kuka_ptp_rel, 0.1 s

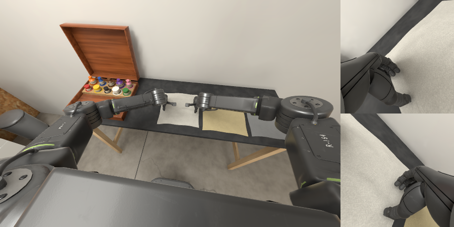R joints 78 27 -110 88 -142 54 -95, 585 -84 855, 0 0 -100, 100 4 0, 49, tips 12 9 105, 18 71 105, 3 71 105, -11 71 102, -24 73 92. L joints 58 32 -81 92 27 -67 71, 576 110 854, 0 0 -100, -100 -4 0, 50, tips 13 -8 105, 18 -70 106, 3 -71 105, -11 -71 102, -23 -73 92. Torso joints 767. Base. Head 8 55. Camera 126 10 1426, 56 8 -82, 14 -99 0

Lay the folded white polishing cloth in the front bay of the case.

R: PTP_REL {A1 -0.15, A2 -0.10, A3 -0.03, A4 -0.22, A5 -0.11, A6 -0.12, A7 0.04}
L: PTP_REL {A1 -0.14, A2 -0.05, A3 -0.03, A4 -0.20, A5 -0.12, A6 0.20, A7 0.01}
L: GRIP(49.6)
